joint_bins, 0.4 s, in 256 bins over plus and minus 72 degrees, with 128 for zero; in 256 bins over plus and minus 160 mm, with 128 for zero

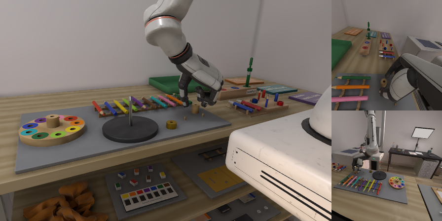R joints -25 21 128 -66 71 162, 485 5 48, 35 -16 -92, -41 -91 0, 22, tips 21 36 177, 22 97 178, 9 62 105, -14 57 94, -30 55 85. Torso joints 507. Base. Camera -51 464 273, 79 -50 -35, -52 -85 4

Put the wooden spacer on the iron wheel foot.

129 130 127 127 126 130 41 128 128 128 128 128 128 128 128 128 128 128 128 128 128 128 128 128 128 128
